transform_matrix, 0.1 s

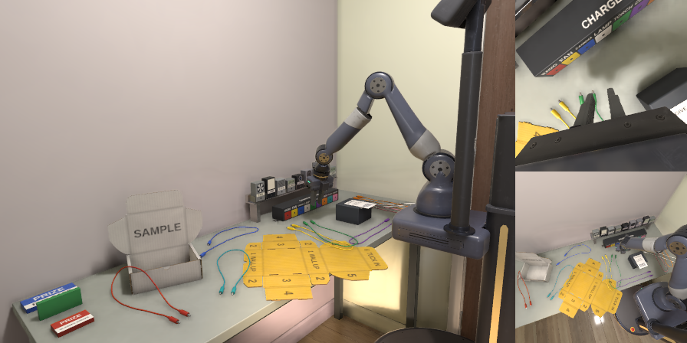R 516 125 89, 25 -9 -96, -32 -95 0, 26. Base. Camera -391 1384 549, 69 -69 -20, -71 -70 -4
matrix: 0.914 -0.322 0.248 0.516 -0.310 -0.947 -0.086 0.125 0.263 0.001 -0.965 0.089; gripper: 0.026
base: 0.000 0.000 0.000

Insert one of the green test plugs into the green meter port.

matrix: 0.903 -0.383 0.196 0.507 -0.374 -0.924 -0.080 0.149 0.212 -0.001 -0.977 0.074
